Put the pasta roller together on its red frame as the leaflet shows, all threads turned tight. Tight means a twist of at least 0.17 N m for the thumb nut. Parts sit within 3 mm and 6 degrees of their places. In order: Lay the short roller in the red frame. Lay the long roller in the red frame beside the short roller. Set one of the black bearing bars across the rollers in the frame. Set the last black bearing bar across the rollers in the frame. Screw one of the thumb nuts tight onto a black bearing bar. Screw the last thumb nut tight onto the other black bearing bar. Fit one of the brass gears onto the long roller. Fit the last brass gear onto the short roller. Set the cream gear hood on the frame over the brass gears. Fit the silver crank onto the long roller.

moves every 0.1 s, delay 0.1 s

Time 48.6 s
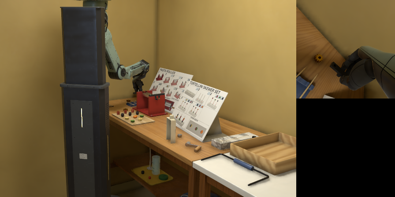C514 R486653951521597513447500585010t519542648i531570650m509571650r487549572e451599847

R491474464500499499500r500501497
R494476459
R500479456499499500500
R507481456498500501500r500501498
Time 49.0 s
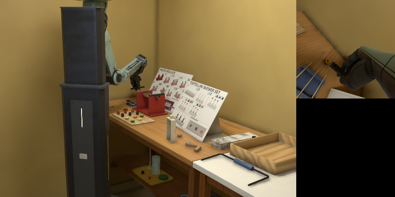C514 R482642934522596514446500584010t519542648i531570650m509571650r487550569e445606835

R511483456
R513484456498500501500
R515484455
R516484455499501501500
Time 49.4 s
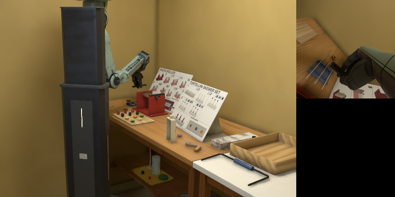C514 R487634914521597513446500584010t519542648i531570650m509571650r487551567e443609825

R516485456
R516485457499501500500
R514490461499502500500
R512496469
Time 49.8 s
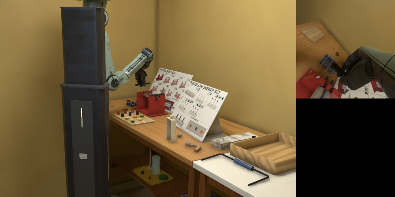C514 R494627895521597513448500585010t519542648i531570650m509571650r487551567e442610817

R507506483
R502512494
R500508499
hold
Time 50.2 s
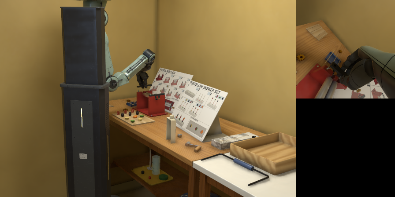C514 R496629888521597513449500586010t519542648i531570650m509571650r487551567e441611814

hold
R501504500501501501500
R501508499503502502500
R500510499503501502500
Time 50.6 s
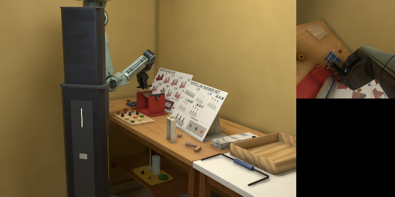C514 R496631888520597513450499586010t519542648i531570650m509571650r487551567e441611813

R500511499502501502500
R500512500
R500511500
R500508500
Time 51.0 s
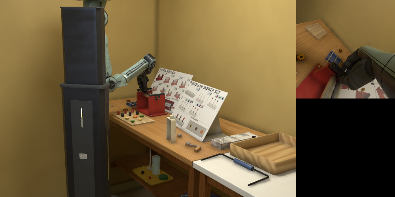C514 R496636888518597516451495587010t519542648i531570650m509571650r487551567e438612811

R500506500
hold
hold
hold
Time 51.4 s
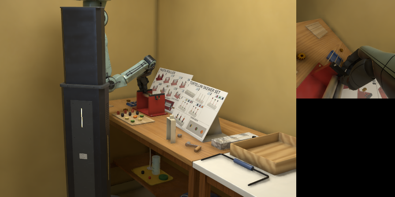C514 R496638888518597516451495587010t519542648i531570650m509571650r487551567e438612811

Rt503519494i498490497m499491496
Rt500501500i500500501m500499500
Rt500499500i500501500m500501500
hold
Rt500500499i500501499m500501499
Rt500500499
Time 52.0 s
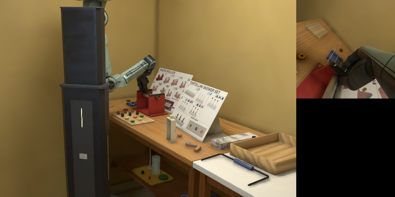C514 R496638888518597516451495587014t519539649i531572651m509572650r487551567e438612811

Rt500496500i500505500m500505500r500500501
Rt501493500i499508500m500508500r500498506
Ri499506500m500506501r500497508
Rt500497500m500502500r500497508
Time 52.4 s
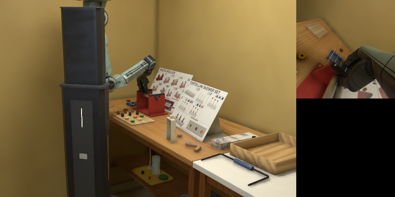C514 R496638888518597516451495587022t519536648i531576650m509577650r487550569e438612811

Rr500499506
Rr500500504
R500497500r500501503
R500492500t500501500
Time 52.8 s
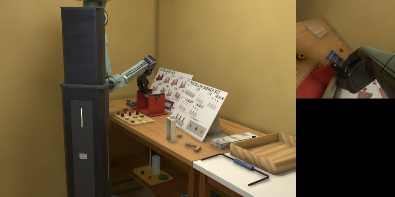C514 R496638888518597516451495587027t519533648i530579650m509579650r487548577e438612811

R500486500
R500481500
R500482500
R500486500
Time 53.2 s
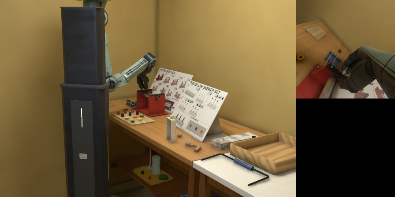C514 R496632888518597516451495587026t519534648i530579650m509579650r487549579e439612812

R500491500
hold
hold
hold
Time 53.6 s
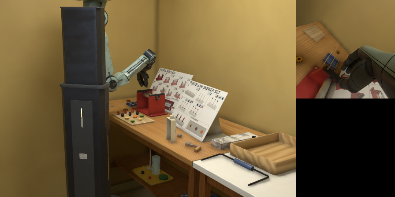C514 R496628888518597516451495587026t519534648i530579650m509579650r487549579e441611813

R507498496500504500500t500496500i500504500m499504500
R516495492500509501500t500495500i500505500
R526492486500516502500m500504500
R535490480500521503500m500502500
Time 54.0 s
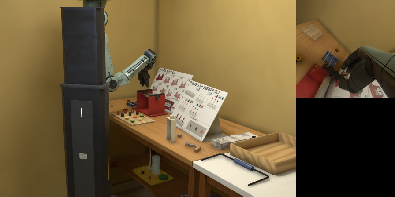C514 R499627886519597514457495590032t519531648i530582650m508582650r487549579e442611813

R539490476500524502500
R540491475500525501500
R539493472500526501500
R537496469499526500500
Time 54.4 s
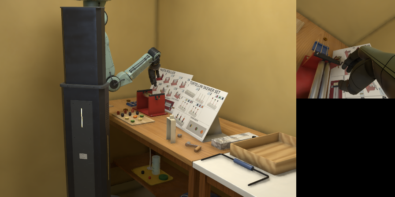C514 R516623876519598508491493599036t519529648i530584650m508584650r487549579e445611811

R535500466498525499500
R535503466498525498500
R535506467499525498500
R534509468499525498500
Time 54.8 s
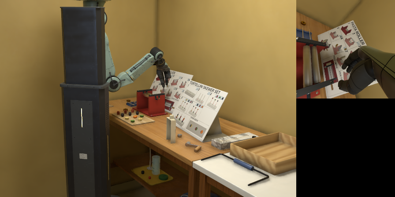C514 R530622862520598501525494597036t519529648i530584650m508584650r487549579e446611809

R534513471500526499500
R533515476501526499500
R533518483501525500500
R533520491502525501500
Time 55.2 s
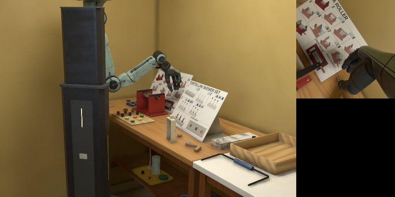C514 R547627847519598493564493576036t519529648i530584650m508584650r487549579e446611807

R533522498503525503500
R533524504504525504500
R532527509505525504500
R531528512506524505500
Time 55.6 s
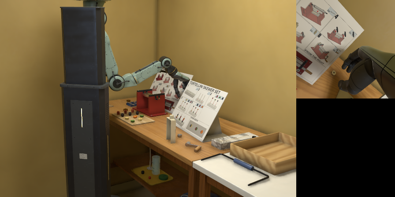C514 R560636844511599492586495550036t519529648i530584650m508584650r487549579e453609810

R528528512506521505500
R523527510505517503500
R513524507502510501500
R504518504501504500500
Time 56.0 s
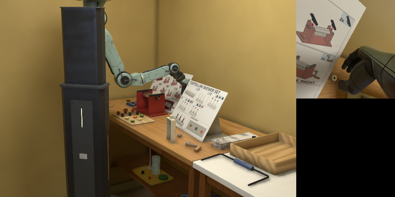C514 R574649849500600499599500515036t519529648i530584650m508584650r487549579e464605815

R500509502
R499503500
hold
hold
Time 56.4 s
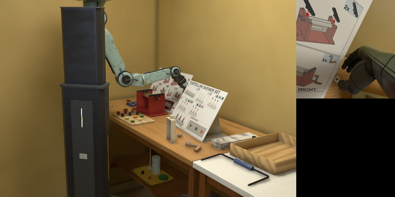C514 R575654850500600500599500511036t519529648i530584650m508584650r487549579e464604815

R500506501
R500513501499500500500
R500520500
R501523500
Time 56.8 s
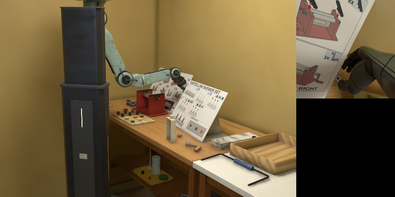C514 R575657850500600500599500511036t519529648i530584650m508584650r487549579e464604815

R500522500
R500517500
R500513500
R500509500
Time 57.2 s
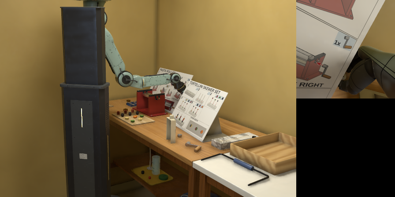C514 R576667850500600499599500511036t519529648i530584650m508584650r487549579e465604816

R500505500
hold
hold
R499492500
